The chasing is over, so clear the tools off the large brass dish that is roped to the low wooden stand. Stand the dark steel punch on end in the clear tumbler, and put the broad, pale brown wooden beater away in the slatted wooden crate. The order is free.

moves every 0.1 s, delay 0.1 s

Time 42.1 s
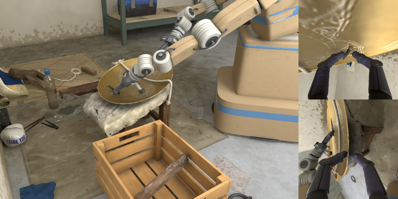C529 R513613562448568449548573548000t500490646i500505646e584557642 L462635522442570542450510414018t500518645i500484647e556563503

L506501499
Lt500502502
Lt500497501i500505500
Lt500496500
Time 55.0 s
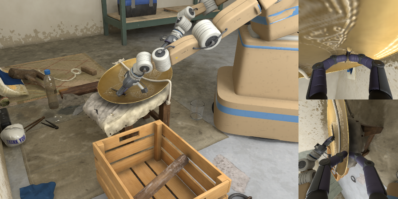C529 R513613562448568449548573548000t500490646i500505646e584557643 L467637518453579539449512415004t500509630i500489630e556563502

hold
L503495500
L503492500
L502490500
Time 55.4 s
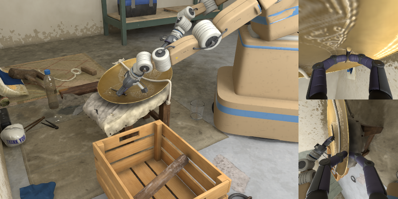C529 R513613562448568449548573548000t500490646i500505646e584557643 L467636518453579539449512415003t500509630i500489630e557563502

L501488500
L501487500
L502487500
L504485499499500499500
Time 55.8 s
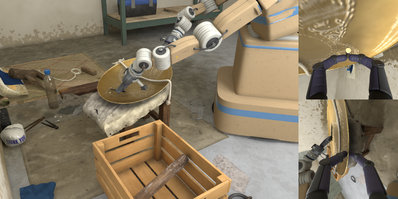C529 R513613562448568449548573548000t500490646i500505646e584557643 L467633517453579539449512415003t500509630i500489630e558565504

L507482498497500497500
Rt500510495i500492496 L510480498496500495500
L512479498495500494500
L512478497495500494500
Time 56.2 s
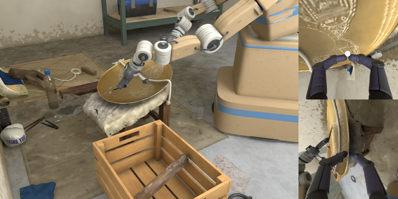C529 R513613562448568449548573548000t500490646i500505646e584557643 L469626516457583536450511414003t500509630i500489630e560568507

L511480497495500494500
L510479497495500494500t500499500
L510478497495501494500t500497501i500504501
L510475497495501494500
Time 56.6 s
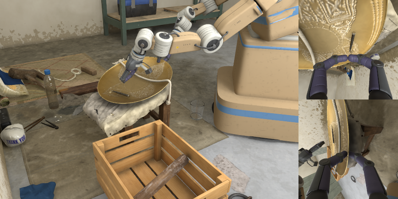C529 R513613562448568449548573548000t500490646i500505646e584557643 L474617515465589528451508413000t500506629i500492630e561569510

L510472497495500493500t500498501
L510469498494500493500t500499499i500502499
L509471498494500493500t500498498i500504497
L505481499
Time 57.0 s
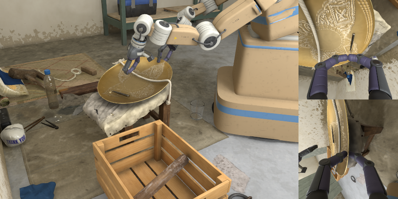C529 R513613562448568449548573548000t500490646i500505646e584557643 L478606513474594521452506413000t500506630i500493631e558565511

L502492499i500504498
hold
R501498501
hold
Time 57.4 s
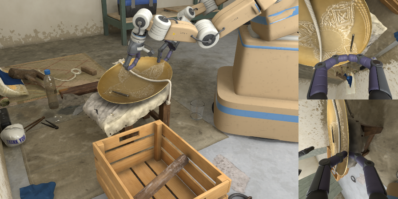C529 R513613562448568449548573548000t500490646i500505646e584557643 L478605513475595520452506413000t500506630i500493631e557565511

Li500503498
hold
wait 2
L500503500500500501500t500499499i500502499
L498509500501500502500t500503499i500499499
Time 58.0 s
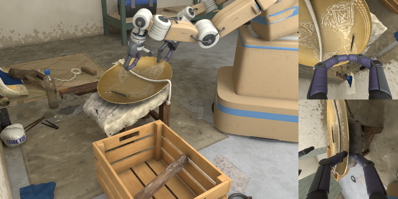C529 R513613562448568449548573548000t500490646i500505646e584557642 L478605513475595520452506413000t500506630i500493630e557565511

L495518500502500503500t500510501i500492500
L492525500503500505500t500513500i500488500
L491530499503500506500
L490532499503500506500
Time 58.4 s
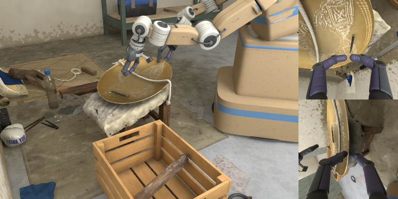C529 R513613562448568449548573548000t500490646i500505646e584557642 L475614513471593523451506413015t500516630i500485630e559567508

L490532500503500506500
L491528499503500506500
L494521499502501504500i500501500
L497512500501500503500t500499500i500501500
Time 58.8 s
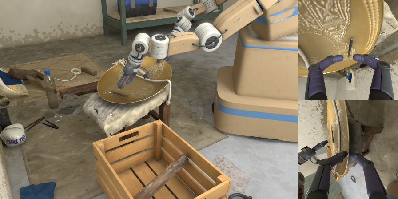C529 R513613562448568449548573548000t500490646i500505646e584557642 L471626513465590527451507413022t500520630i500481631e558566505

L499504501
L501500500500500501500
hold
hold
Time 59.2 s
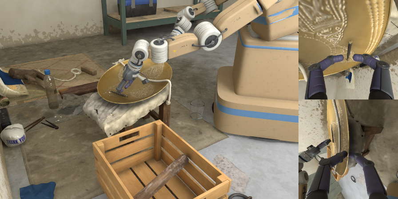C529 R513613562448568449548573548000t500490646i500505646e584557642 L470630513463588528450507414021t500519630i500482630e557565503

hold
hold
hold
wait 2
L500502501500499501500
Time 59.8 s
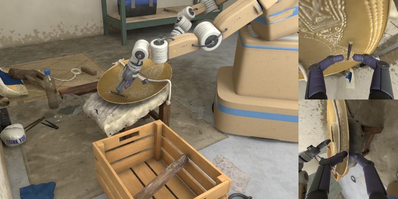C529 R513613562448568449548573548000t500490646i500505646e584557642 L470630512463588528450506414021t500519630i500482630e557565503

L499506500500499502500
L499508499500499502500
L500507500499499502500
L502506501
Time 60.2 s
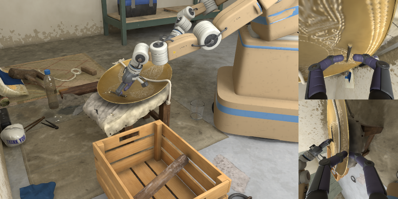C529 R513613562448568449548573548000t500490646i500505646e584557642 L469634512461588528451506413021t500519630i500482630e557564502

L503506501
L503505500
L503502500
L503501501
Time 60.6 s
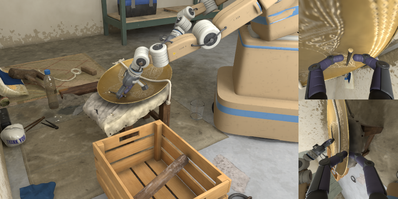C529 R513613562448568449548573548000t500490646i500505646e584557642 L469637512460587527451505413021t500519630i500482630e556563502

L503500501
hold
hold
Lt500496500i500505500
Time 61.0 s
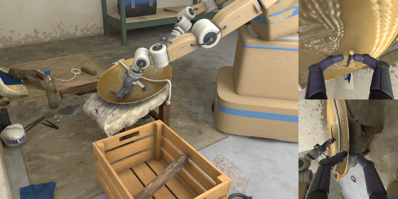C529 R513613562448568449548573548000t500490646i500505646e584557642 L469638513460587527451504413020t500519630i500482630e556562502

hold
Li500505500
Lt500497500i500505500
Lt500497500i500505500
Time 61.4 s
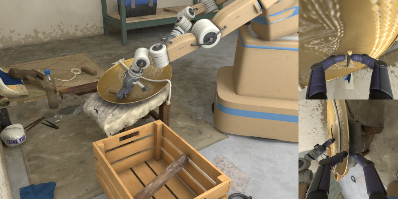C529 R513613562448568449548573548000t500490646i500505646e584557642 L469638512460587527451504413012t500515630i500487630e556562502

Li500505500
Lt500497500i500505500
Lt500501500i500501499
Lt500499499i500503498
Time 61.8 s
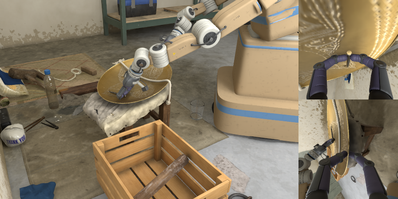C529 R513613562448568449548573548000t500490646i500505646e584557642 L469638512460587527451504413006t500513630i500491631e556562502

Li500504497
Lt500497499
Lt500497499i500504498
hold
hold
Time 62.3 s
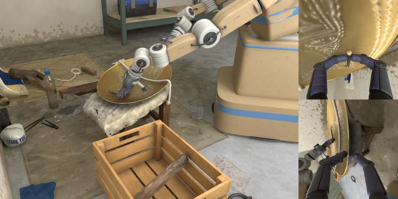C529 R513613562448568449548573548000t500490646i500505646e584557642 L469638513460588527451505413005t500512629i500491630e556562502

Lt500499499i500503499
hold
hold
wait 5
L504496500
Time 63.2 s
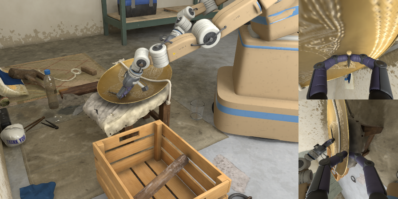C529 R513613562448568449548573548000t500490646i500505646e584557642 L469638512460587527451505413005t500513629i500491630e556562502

hold
hold
hold
L502495501
L502493501
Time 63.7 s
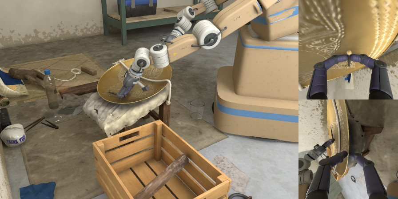C529 R513613562448568449548573548000t500490646i500505646e584557642 L469638512460588527451505413005t500513629i500492630e556563502

L502491500
L503490500
L503489500
L502488500
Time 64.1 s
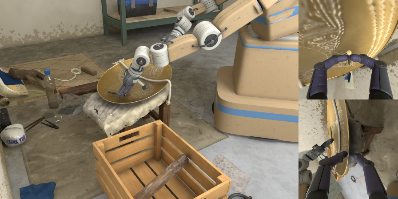C529 R513613562448568449548573548000t500490646i500505646e584557642 L469636512460587527451504413004t500513629i500492630e557564502

L501486500
L501486500
L502487500
L502487500
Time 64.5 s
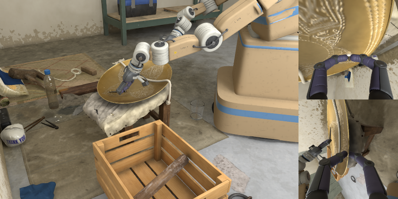C529 R513613562448568449548573548000t500490646i500505646e584557642 L469631512460587527451504413005t500513629i500492630e558566503

L501487500
L501487500
L501487500
L501488500
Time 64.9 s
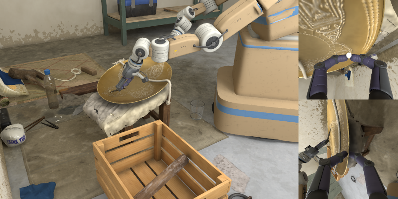C529 R513613562448568449548573548000t500490646i500505646e584557642 L469627512460587527451504413005t500513629i500492630e559566503

L501492500
Ri500491495
hold
hold
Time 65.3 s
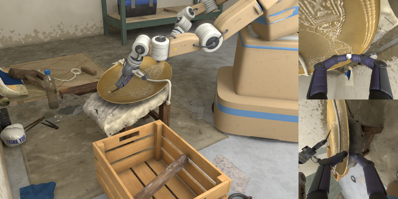C529 R513613562448568449548573548000t500490646i500505646e584557642 L469625512460587527451504413005t500513629i500492630e559566504

hold
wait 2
L500498500
hold
L501497500
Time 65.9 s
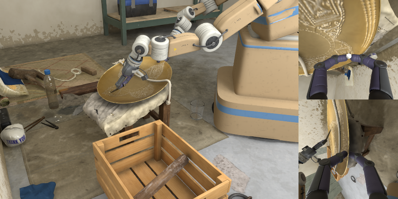C529 R513613562448568449548573548000t500490646i500505645e584557642 L468625512460587527451505413005t500513629i500492630e558566504

hold
L502497501
hold
Le496493488
Le494488481
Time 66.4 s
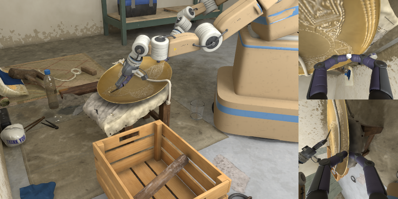C529 R513613562448568449548573548000t500490646i500505645e584557642 L468625512460587527451504413005t500513629i500492630e558565502

Le492485480
Le492483484
Lt500498500i500503498e491482487
Le491481489
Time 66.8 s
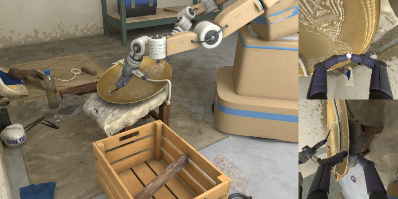C529 R513613562448568449548573548000t500490646i500505645e584557642 L468625512460588527452504413005t500513629i500492630e556561496

Le490480492
Le490480496
Le490480499
Le491481502
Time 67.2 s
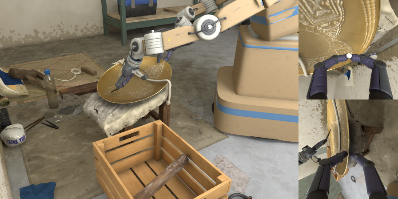C529 R513613562448568449548573548000t500490646i500505645e584557642 L468625512460587527452504413004t500512630i500492630e553554492

Le491481505
L503496501e491482507
L504497501e491484510
Le492485515
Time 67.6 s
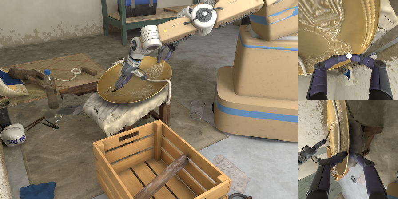C529 R513613562448568449548573548000t500490646i500505645e584557642 L468625512460587527452505413004t500512630i500492630e549547493

L504496500e493487517
L505492500499500499500e498496503
L507487501498500497500e503502490
L510481501497500496500e501498488
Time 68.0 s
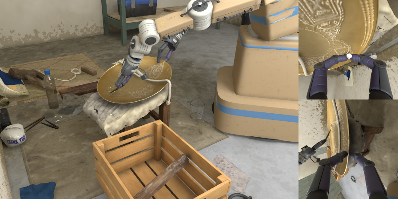C529 R513613562448568449548573548000t500490646i500505645e584557642 L468623512461588526452505412004t500512630i500492630e548543495

L512476500496501494500e499489496
R502498501 L513473500495500493500e495483502
L514473502496500493500e493480507
L514473501496500494500t500497498e495482505
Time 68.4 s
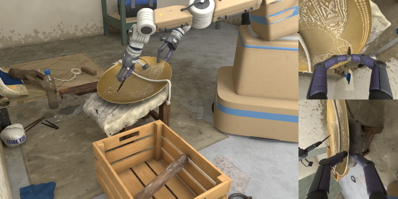C529 R513613562448568449548573548000t500490646i500505645e584557642 L471615511468592521452503412004t500513630i500492630e547540493

L515472501496501495500i500504498e497486501
L520472503497501496500t500496498e501495489
L523466503498501498500i500505498e505498478
L527462504499501500500e507488470
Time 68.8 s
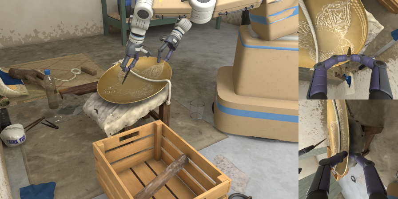C529 R513613562448568449548573548000t500490646i500505645e584557642 L477604512474595517452502413004t500512630i500492630e547535490

L531461505499502500500e510475466
L537465506499502499500e511469468
L539470507499503498500e511470475
L542471509499503498500e511471479
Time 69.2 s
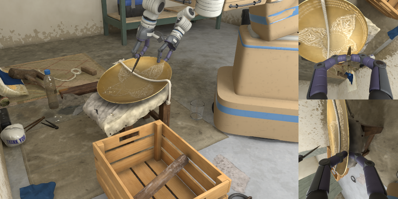C529 R513613562448568449548573548000t500490646i500505645e584557642 L492588514473595515449499414004t500512630i500492631e552524473

L545476511499504497500e510473484
L547482513499504496500e508476489
L549486515498505496500e506478494
L550492515498505495500e504479497
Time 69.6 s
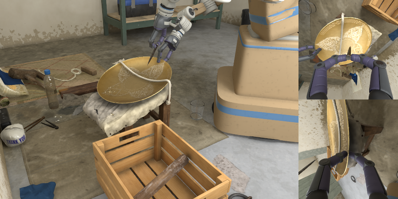C529 R513613562448568449548573548000t500490646i500505645e584557642 L508581518476596514446499416004t500512630i500492631e556515467

L550495516498505495500e503479500
L551500519498506494500e501479506
L549504522498506494500e497479513
L546511525497506494500e492478522
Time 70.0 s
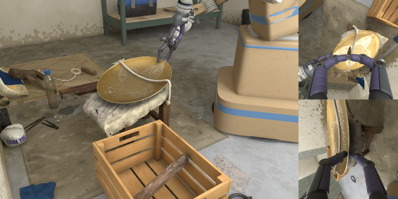C529 R513613562448568449548573548000t500490646i500505645e584557642 L528581525483598512440499420004t500512630i500492631e558506467

L542516527498506494500e488487528
L538522529498506494500e483498534
L533526531499506494500
L529530532499506494500
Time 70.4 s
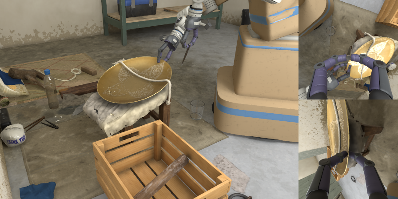C529 R513613562448568449548573548000t500490646i500505645e584557642 L545589536491599509434501425004t500512630i500492631e553500478

L525533532499505494500
L522534531499505495500
L520537530500505496500
L517536525500504496500
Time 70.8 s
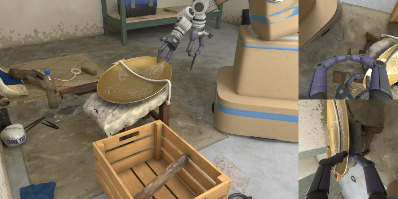C529 R513613562448568449548573548000t500490646i500505645e584557642 L555603549499600508428505430004t500512630i500492631e545509495

L513534520500503496500
L510533516500502496500
L508533512500501496500
L506534510500501496500
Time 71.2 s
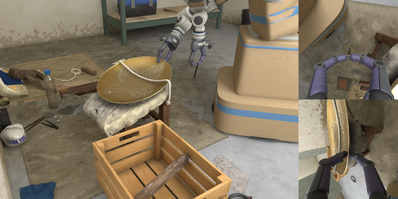C529 R513613562448568449548573548000t500490646i500505645e584557642 L560621557507600507426510433004t500512630i500492631e543525508

Ri500492497 L504535507500501497500
L503534506500500497500
L502534506500500496500
L502530505500500497500
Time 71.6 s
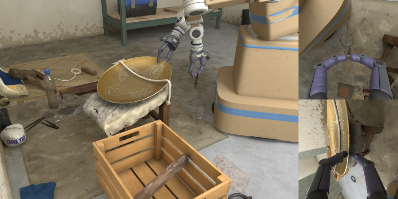C529 R513613562448568449548573548000t500490646i500505646e584557642 L562636560513599506426514434004t500512630i500492631e545537512

L502521503501500498500
L502511502
L501503501500500500500i500504498
Lt500498498i500503498
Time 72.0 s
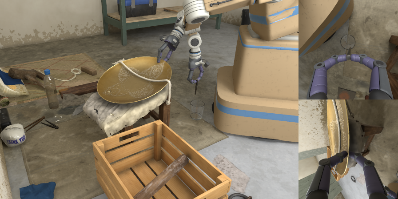C529 R513613562448568449548573548000t500490646i500505646e584557642 L562643561515599507426516434004t500512630i500491631e546541513

L500498500
hold
L502501499i500503499
L506505497
